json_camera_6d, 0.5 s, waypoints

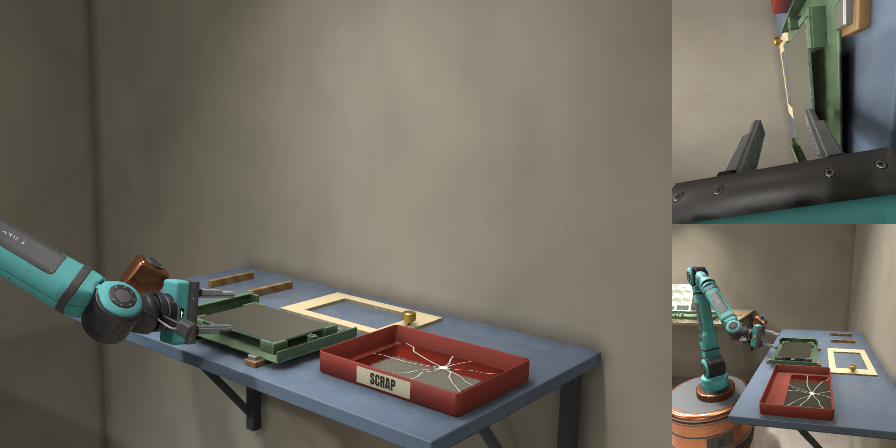R -204 160 1496, 75 6 66, -7 100 -1, 50. Base. Camera 492, 1 -99 -17
{"arm": {"position": [-0.204, 0.160, 1.496], "rotation": [0.656, 0.033, -0.754, -0.068, 0.998, -0.015], "gripper": 0.050}, "base": [0.000, 0.000, 0.000]}

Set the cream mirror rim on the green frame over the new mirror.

{"arm": {"position": [-0.112, 0.138, 1.556], "rotation": [0.459, -0.200, -0.866, -0.396, 0.826, -0.401], "gripper": 0.050}, "base": [0.000, 0.000, 0.000]}
